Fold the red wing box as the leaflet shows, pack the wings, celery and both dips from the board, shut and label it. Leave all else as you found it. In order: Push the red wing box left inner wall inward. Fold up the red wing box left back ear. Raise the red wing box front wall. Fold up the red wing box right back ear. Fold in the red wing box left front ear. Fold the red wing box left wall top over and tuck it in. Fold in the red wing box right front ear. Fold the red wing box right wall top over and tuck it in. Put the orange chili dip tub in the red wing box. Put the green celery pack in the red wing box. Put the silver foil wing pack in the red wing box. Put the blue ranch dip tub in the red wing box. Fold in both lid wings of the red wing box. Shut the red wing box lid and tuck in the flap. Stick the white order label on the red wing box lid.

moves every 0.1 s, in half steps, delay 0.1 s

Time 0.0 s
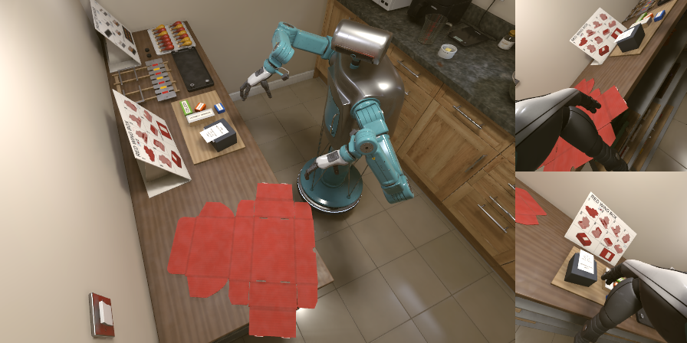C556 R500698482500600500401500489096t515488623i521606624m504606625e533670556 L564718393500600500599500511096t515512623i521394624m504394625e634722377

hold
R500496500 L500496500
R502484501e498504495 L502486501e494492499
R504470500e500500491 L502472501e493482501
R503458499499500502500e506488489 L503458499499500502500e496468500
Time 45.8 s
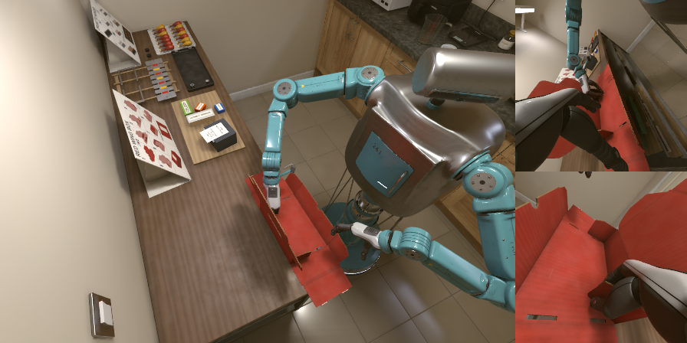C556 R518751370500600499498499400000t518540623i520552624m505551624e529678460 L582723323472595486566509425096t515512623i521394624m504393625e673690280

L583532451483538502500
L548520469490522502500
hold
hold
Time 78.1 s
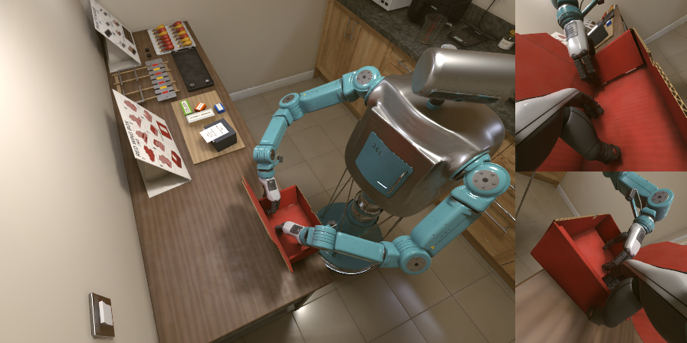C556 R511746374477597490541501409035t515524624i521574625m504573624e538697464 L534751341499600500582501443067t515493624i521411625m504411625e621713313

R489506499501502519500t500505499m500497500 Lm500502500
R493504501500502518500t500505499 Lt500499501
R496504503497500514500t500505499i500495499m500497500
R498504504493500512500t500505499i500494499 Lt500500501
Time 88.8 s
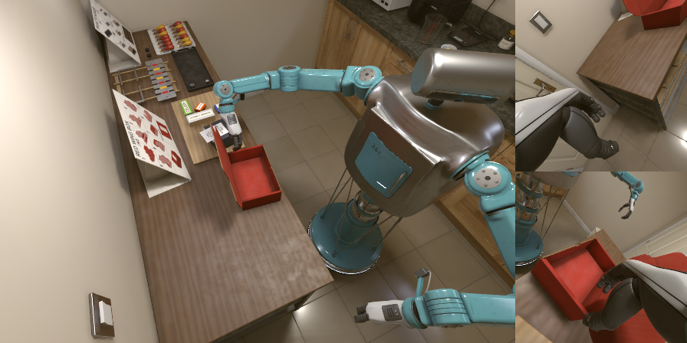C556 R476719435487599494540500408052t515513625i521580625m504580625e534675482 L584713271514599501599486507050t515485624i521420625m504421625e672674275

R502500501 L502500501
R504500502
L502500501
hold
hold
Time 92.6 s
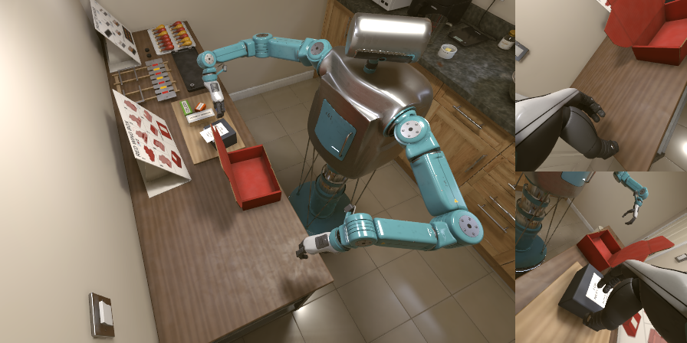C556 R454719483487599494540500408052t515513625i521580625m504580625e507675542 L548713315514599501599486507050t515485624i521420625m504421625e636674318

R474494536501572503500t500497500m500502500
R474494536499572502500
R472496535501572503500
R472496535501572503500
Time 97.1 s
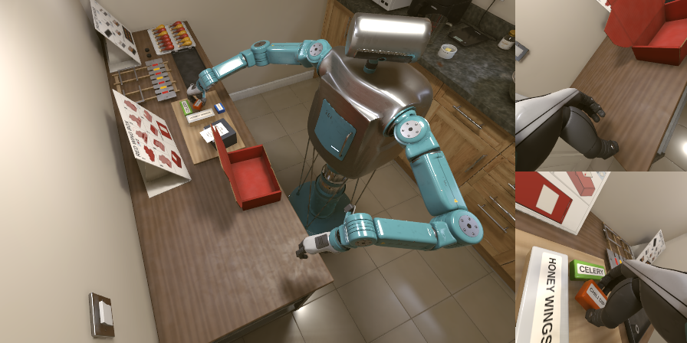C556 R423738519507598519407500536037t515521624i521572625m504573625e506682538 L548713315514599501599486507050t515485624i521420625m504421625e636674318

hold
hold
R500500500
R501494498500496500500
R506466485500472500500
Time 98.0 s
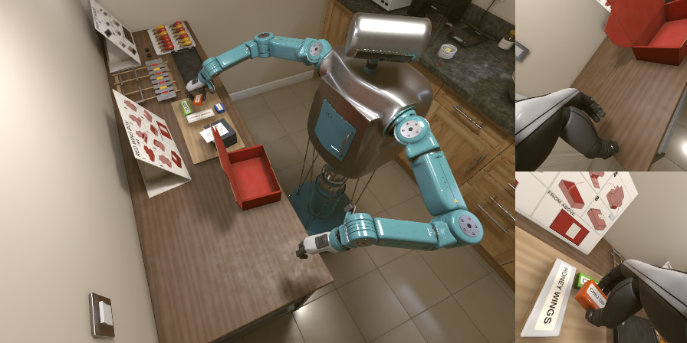C556 R427726511499598521400499498037t515521624i521572625m504573625e510676545 L548713315514599501599486507050t515485624i521420625m504421625e636674318

R556494433498428499500
R556494433498428499500
R557494435498428499500
R557496435498428499500
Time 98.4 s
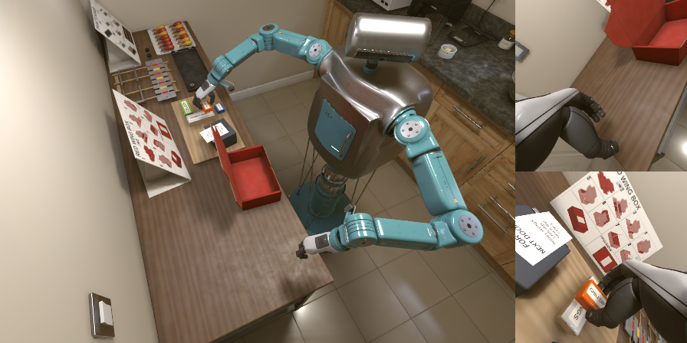C556 R439725497489598518415500447037t515521624i521572625m504573625e515670552 L548713315514599501599486507050t515485624i521420625m504421625e636674318

R555496434498428499500
R555494434498428499500
R555494434499428497500
R554494433500428500500e485508485
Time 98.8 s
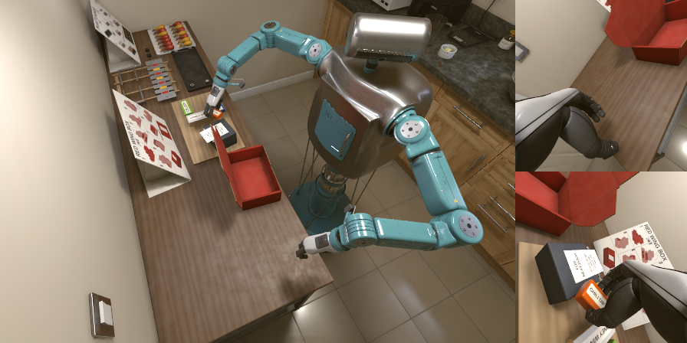C556 R451723483481598510454500411037t515521624i521572625m504573625e517668554 L548713315514599501599486507050t515485624i521420625m504421625e636674318

R554494433500428500500e481512481
R555496432498430499500
R553498426499436497500
R547498416501456498500
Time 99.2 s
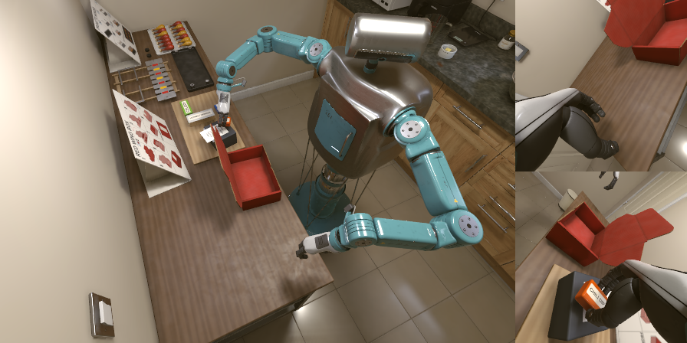C556 R462722468479598499504500400037t515521624i521572625m504573625e513671550 L548713315514599501599486507050t515485624i521420625m504421625e636674318

R540500404500476500500
R538504400500488500500
R536504399500492500500t500509499
R534504398498494499500
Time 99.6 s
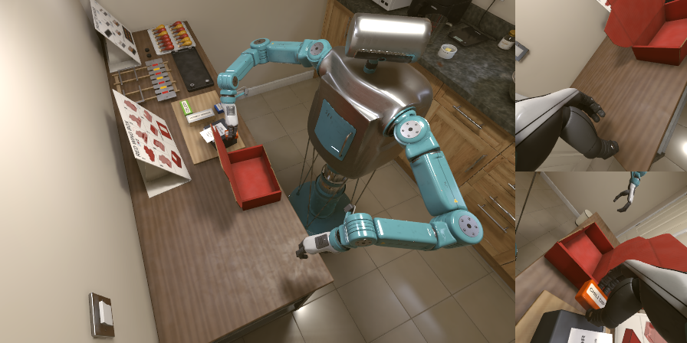C556 R471723448480598496521500402037t515521624i521572625m504573625e505679538 L548713315514599501599486507050t515485624i521420625m504421625e636674318

R535504396498494499500e469522422
R537504397500494500500
R536504399500494500500
R530512401
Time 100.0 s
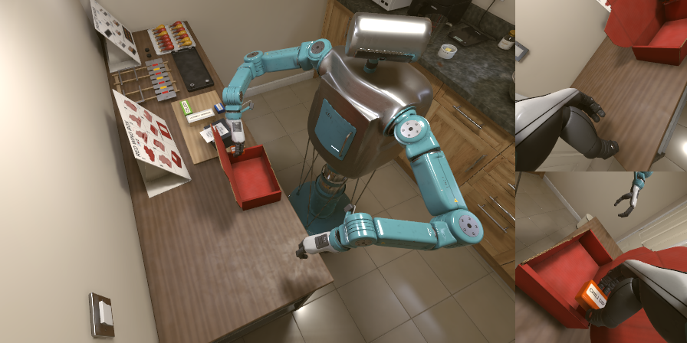C556 R479724426480598495526500403037t515520624i521572625m504573625e499685521 L548713315514599501599486507050t515485624i521420625m504421625e636674318

R523526406499496502500
R514554428
R506576455
R500582482
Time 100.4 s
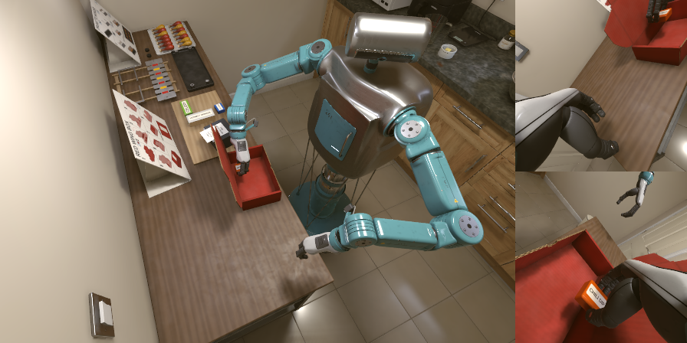C556 R483732408480598495528500404037t515520624i521572625m504573625e497690504 L548713315514599501599486507050t515485624i521420625m504421625e636674318

R497574496
R499558502
R500542500t500508499i500495499m500498500
R500524500t500503500i500498500m500499500
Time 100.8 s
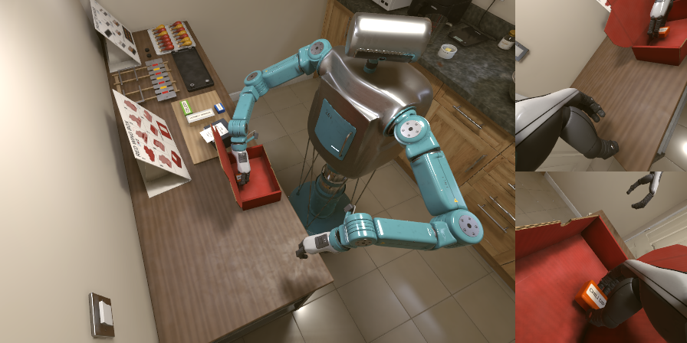C556 R483746407480598494528500404037t515520624i521572625m504573625e500697501 L548713315514599501599486507050t515485624i521420625m504421625e636674318

Rt500499500i500501500m500501500
Rt500499500i500501500m500501500
Rt500498500i500502500m500502500
Rt500498500i500502500m500503500
Rt500497500i500503500m500503500
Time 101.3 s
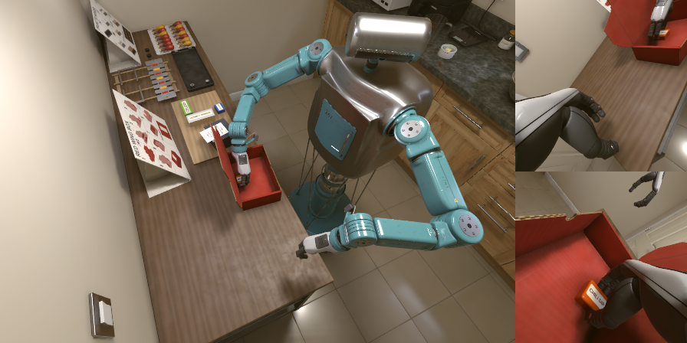C556 R483748407480598494528500404042t515518625i521574625m504575625e501698501 L548713315514599501599486507050t515485624i521420625m504421625e636674318

hold
Rt500499500i500502500
Rm500501500
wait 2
R500460500
R500418500t500498500i500503500m500502500
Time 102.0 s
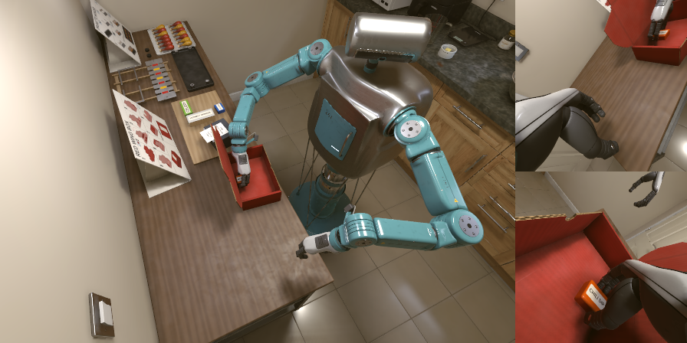C556 R483748407480598494528500404047t515515625i521577625m504578625e501698501 L548713315514599501599486507050t515485624i521420625m504421625e636674318

R499396502t500494500i500507500m500507500e475454505
R498398512e476452510
R487418541501504498500e486460535
R479446573501508498500
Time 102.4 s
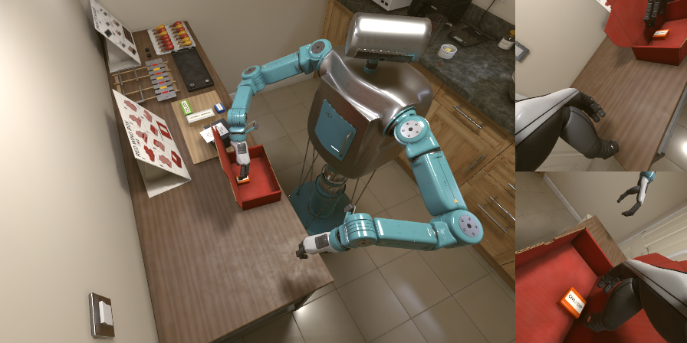C556 R483729408480598494528500404057t515511625i521583625m504583625e497690503 L548713315514599501599486507050t515485624i521420625m504421625e636674318

R475470593500510500500
R473486601500510500500
R470494602500512500500
R470496604501512498500
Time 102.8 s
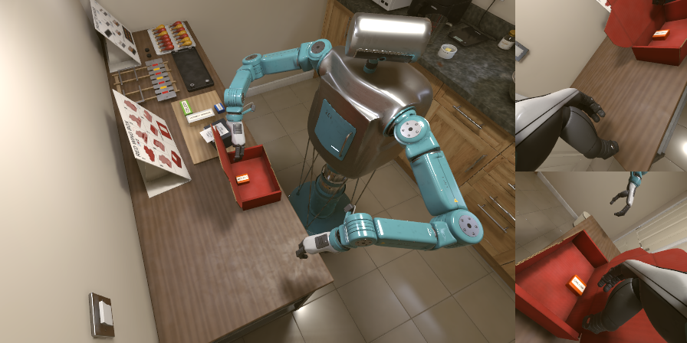C556 R478721426479598495522500402059t515510625i521584625m504585625e498684519 L548713315514599501599486507050t515485624i521420625m504421625e636674318

R470494604501510498500
R470494604500510500500
R468494603500512500500
R466494602500516500500
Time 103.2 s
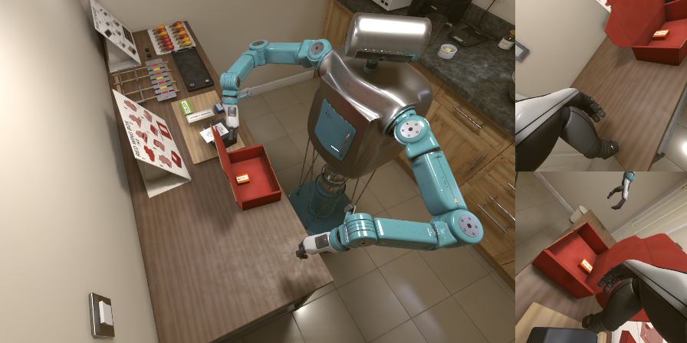C556 R471719448479598497514500401059t515510625i521584625m504585625e505679538 L548713315514599501599486507050t515485624i521420625m504421625e636674318

R454496595502524501500
R439498585503534499500
R426502576501544498500
R419504570500548500500
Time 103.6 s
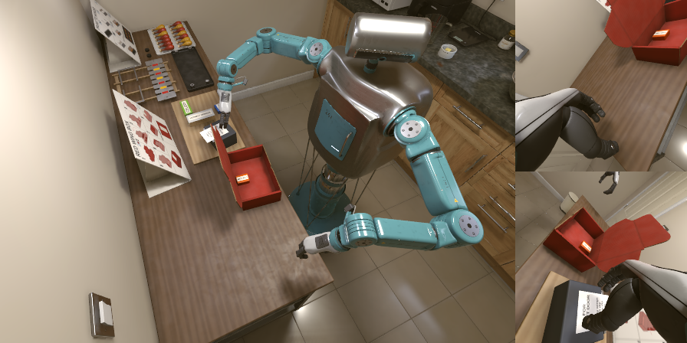C556 R461718469479598501496500400059t515510625i521584625m504585625e512672549 L548713315514599501599486507050t515485624i521420625m504421625e636674318

R417504567500550500500
R415504566502552501500
R415502566502552501500e492496494
R415502566501552503500
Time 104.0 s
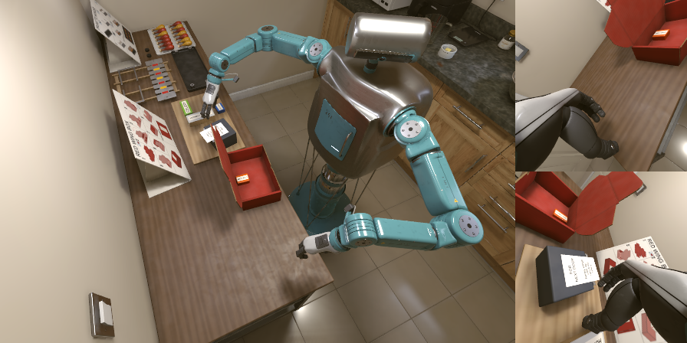C556 R444719484482598508460500408059t515510625i521584625m504585625e513671550 L548713315514599501599486507050t515485624i521420625m504421625e636674318

R414502568501552503500
R415504566500552500500
R414504568500552500500
R415508566502550501500
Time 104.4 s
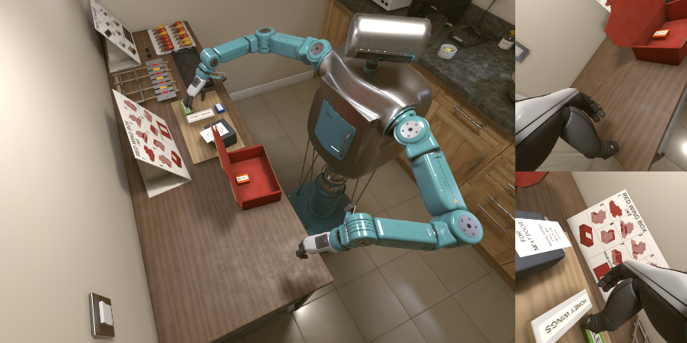C556 R425720499486598514428500430059t515510625i521584625m504585625e510672546 L548713315514599501599486507050t515485624i521420625m504421625e636674318

R425524560502544501500
R440542549502534501500
R462556534501520503500
R483558518
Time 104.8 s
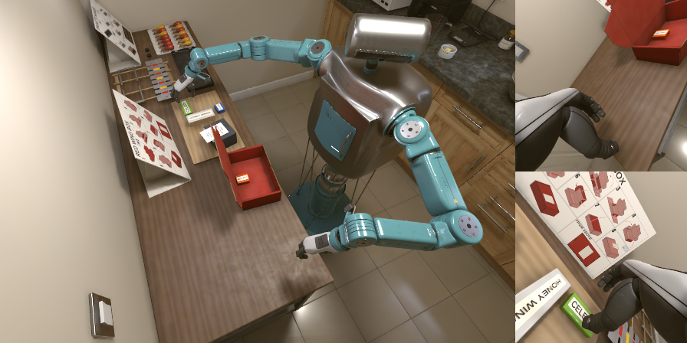C556 R410725512492598518410501456059t515510625i521584625m504585625e503676536 L548713315514599501599486507050t515485624i521420625m504421625e636674318

R496538507
R499514502
R498502499502500501500
hold
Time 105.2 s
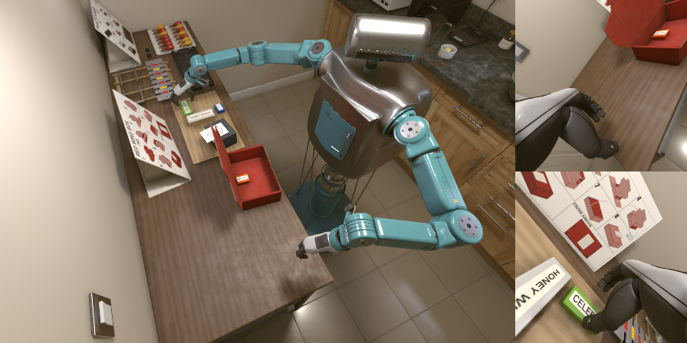C556 R408733514492598518409500459059t515510625i521584625m504585625e502679534 L548713315514599501599486507050t515485624i521420625m504421625e636674318

hold
R496524503500498500500
R493546505500496500500
R494552508
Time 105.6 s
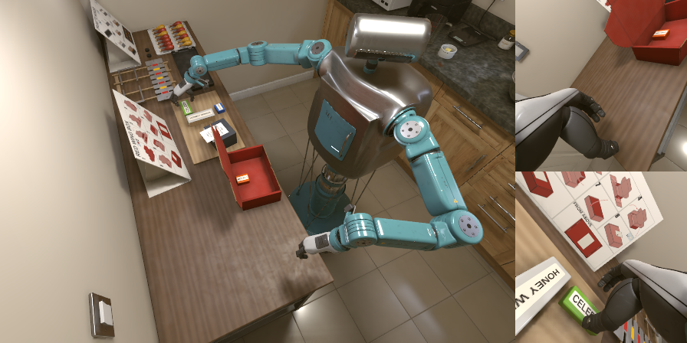C556 R407734515491598519409500459060t515510625i521584625m504585625e502679533 L548713315514599501599486507050t515485624i521420625m504421625e636674318

R495544509
R496536507
R497528505
R499516502
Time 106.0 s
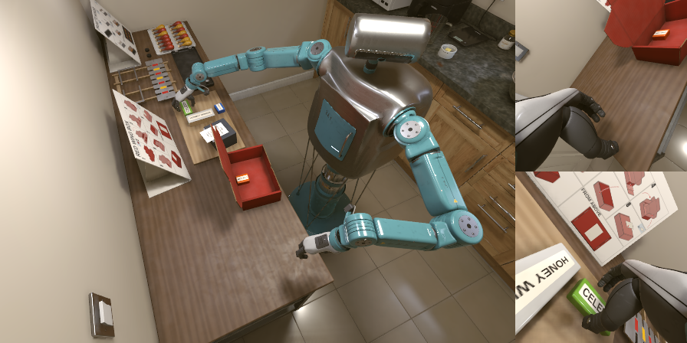C556 R406744516491598519409500458060t515510625i521584625m504585625e501683528 L548713315514599501599486507050t515485624i521420625m504421625e636674318

hold
hold
Rt501503500i500497500m500497500
Rt501509500i500492500m500491500
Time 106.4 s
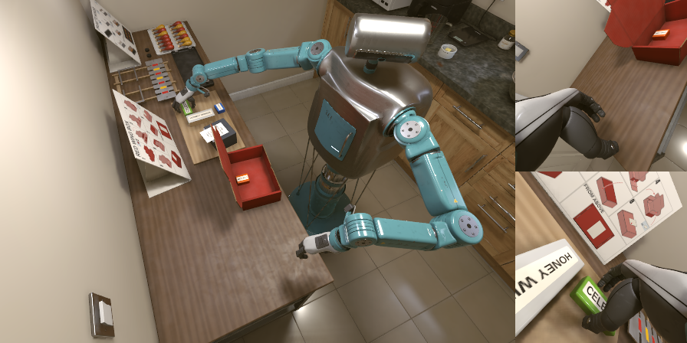C556 R406746516491598519409500458059t515510625i521584625m504585625e501684527 L548713315514599501599486507050t515485624i521420625m504421625e636674318

Rt500512500i500488500m500488500
Rt500507500i500492500m500492500
Rt500502500i500499500m500501500
Rt500505498i500499499m501502499
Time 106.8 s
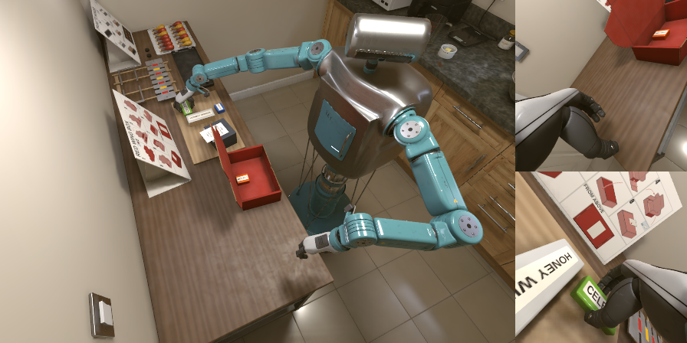C556 R406746516491598519409500458042t515517625i521575626m504575626e501684527 L548713315514599501599486507050t515485624i521420625m504421625e636674318

R500496500t501508498i500497499m501500499
R502478496
R504460493t501509499i500492499m500495499
R505450491
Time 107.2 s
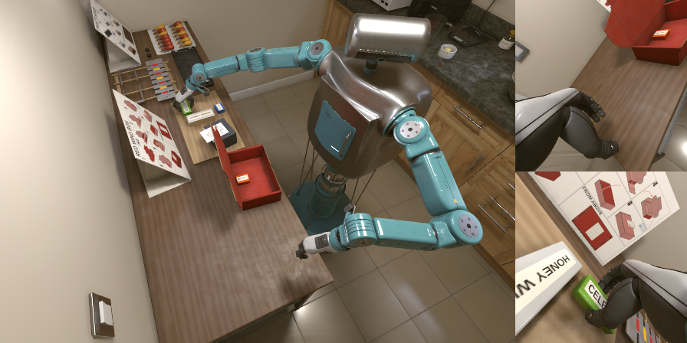C556 R406743516491598519409500458042t516520624i521576625m505577625e501683528 L548713315514599501599486507050t515485624i521420625m504421625e636674318

R505452491
R501470494
hold
R500498500
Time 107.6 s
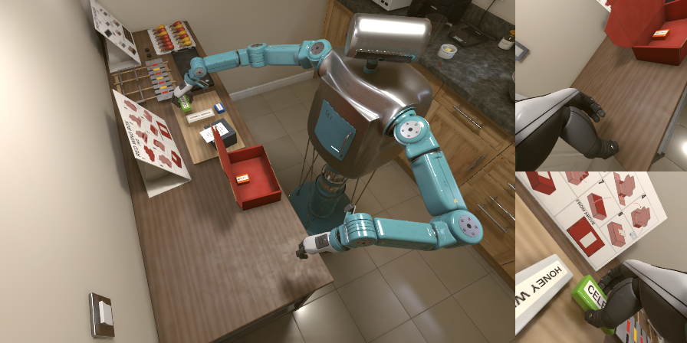C556 R407735514491598519409500458041t516519624i521575625m504575625e502680532 L548713315514599501599486507050t515485624i521420625m504421625e636674318

hold
hold
R518466483500482500500e509480525
R540436467500464500500
R567444454500462500500
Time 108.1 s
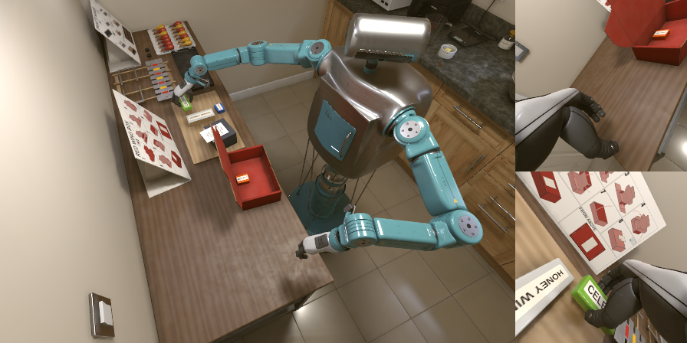C556 R409731512489598518413500450041t516519624i521575625m504575625e503679534 L548713315514599501599486507050t515485624i521420625m504421625e636674318

R587474442500464500500
R597492436499466497500
R599494437499466497500
R601494438499466497500
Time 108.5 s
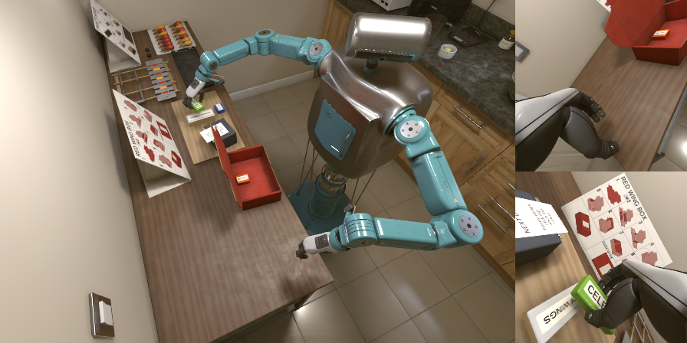C556 R427725500485598515429500430041t516519624i521575625m504575625e510673547 L548713315514599501599486507050t515485624i521420625m504421625e636674318

R599494437498466499500
R598494439498466499500
R598494439499466497500
R599494437499468497500
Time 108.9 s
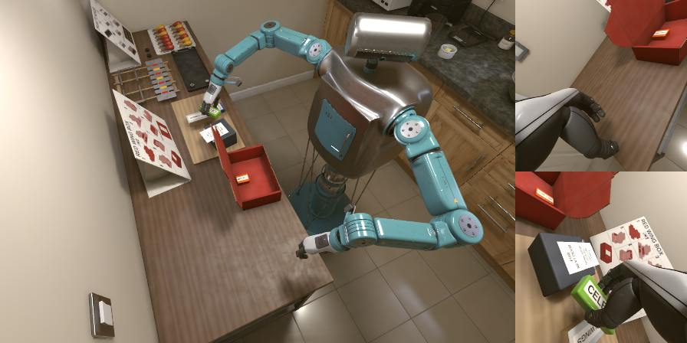C556 R448724487481598511448500414041t516519624i521575625m504575625e517668554 L548713315514599501599486507050t515485624i521420625m504421625e636674318

R597494436500468500500
R595496433500466500500
R586496428499464497500
R576500418499464497500
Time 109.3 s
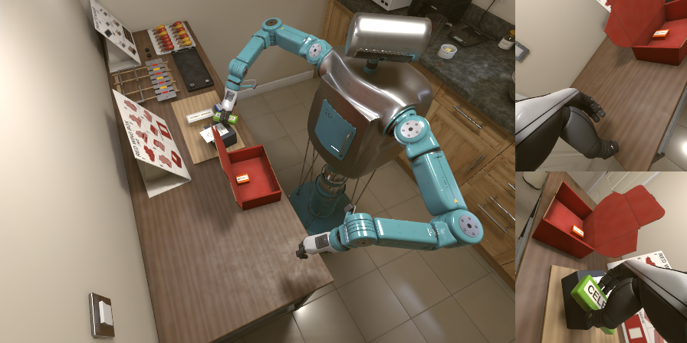C556 R468722473479598506471500404041t516519624i521574625m504575625e519666556 L548713315514599501599486507050t515485624i521420625m504421625e636674318

R567502409498464499500e464540458
R562504404500464500500
R561502403500464500500
R560504405499462497500
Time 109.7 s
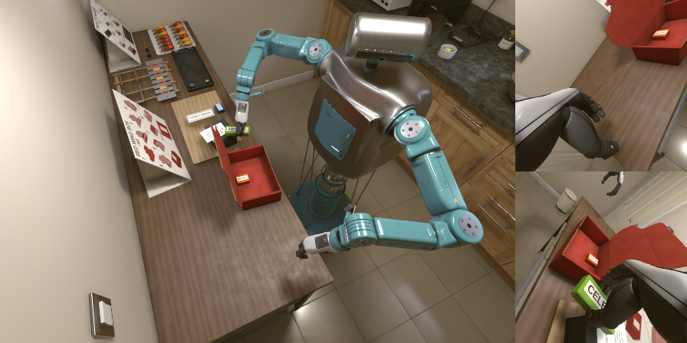C556 R483723454479598501497500400041t516519624i521574625m504575625e512674548 L548713315514599501599486507050t515485624i521420625m504421625e636674318

R560506405498464499500
R555510405500466500500
R545520406500470500500
R524548422498482499500
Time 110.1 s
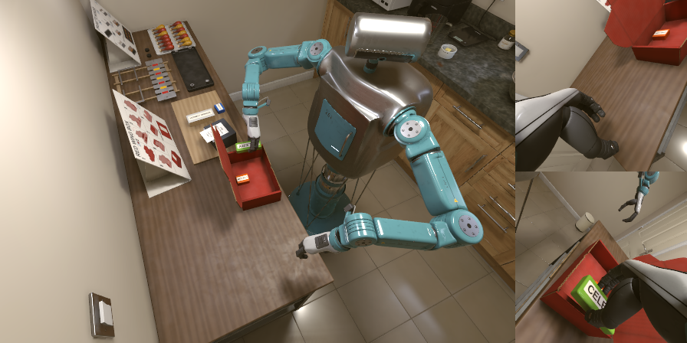C556 R495725433480598496523500403041t516519624i521574625m504575625e504685531 L548713315514599501599486507050t515485624i521420625m504421625e636674318

R504576446
R498584474e508534477
R499578493500500500500
R499562502
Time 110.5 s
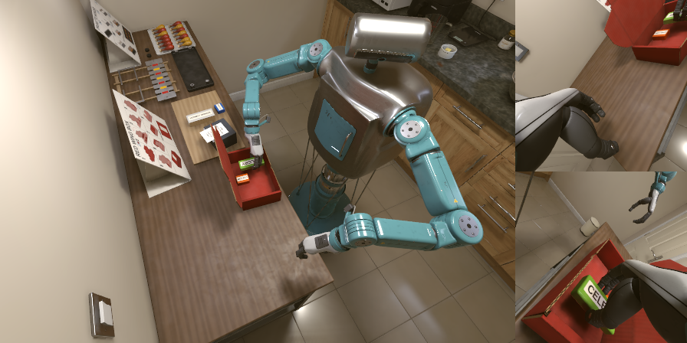C556 R497740423480598494528500404041t516519624i521574625m504575625e503694519 L548713315514599501599486507050t515485624i521420625m504421625e636674318

R499546502t500508499i500495500m500498500
R499526502t500503500i500498500m500499500
Rt500499500i500501500m500501500
Rt500499500m500501500
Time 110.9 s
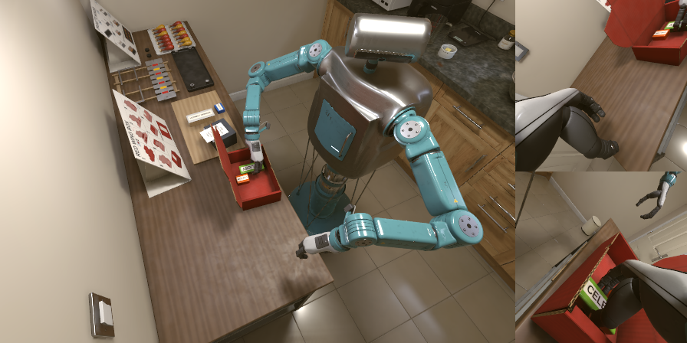C556 R497748423480598494528500404042t515518624i521575625m504575625e505698519 L548713315514599501599486507050t515485624i521420625m504421625e636674318

Rt500498500i500502500m500502500
Rt500498500i500502500m500503500
Rt500498500i500502500m500502500
R500500500t500498500
Ri500501500
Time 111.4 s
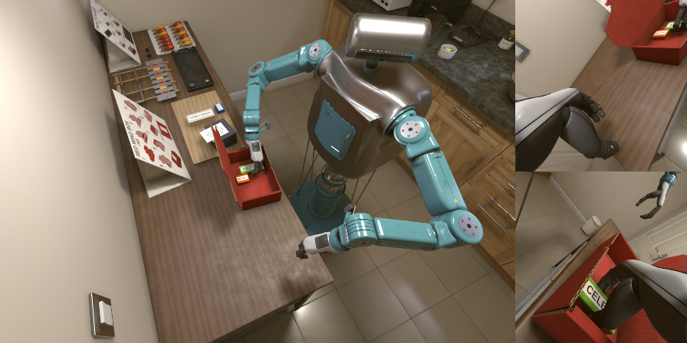C556 R497748423480598494528500404048t515515624i521578625m504579625e505698519 L548713315514599501599486507050t515485624i521420625m504421625e636674318

Ri500501500m500501500
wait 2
R500460500
R500418500t500497500i500503500m500502500
R500396500500502500500t500492500i500508500m500508500
R499396502500508500500t500489500i500511500m500511500
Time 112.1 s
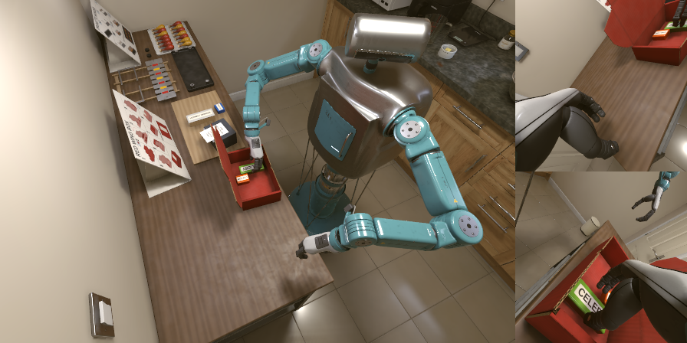C556 R497740423480598494528500404051t515514624i521579625m504580625e503695520 L548713315514599501599486507050t515485624i521420625m504421625e636674318

R494418506498530499500
R493450510496554498500
R491476513495568497500
R488490514493572496500
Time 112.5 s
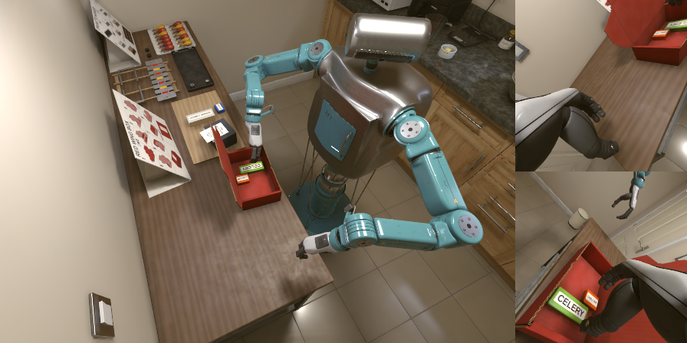C556 R496723425480598497507498400071t515504624i521590625m504590625e500689520 L548713315514599501599486507050t515485624i521420625m504421625e636674318

R489496512493574496500
R489498512493574496500
R489496512495574497500
R488496514495574497500
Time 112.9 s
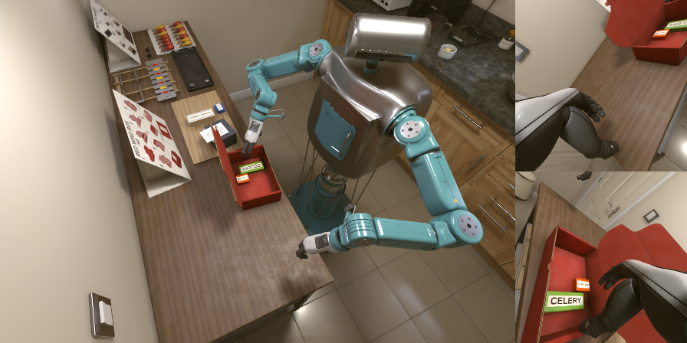C556 R493721428482598502455494411072t515503624i521590625m504591625e502694518 L548713315514599501599486507050t515485624i521420625m504421625e636674318

R488496514495572497500
R488498514495570497500e501518451
R492498511495562497500
R493498510496554498500
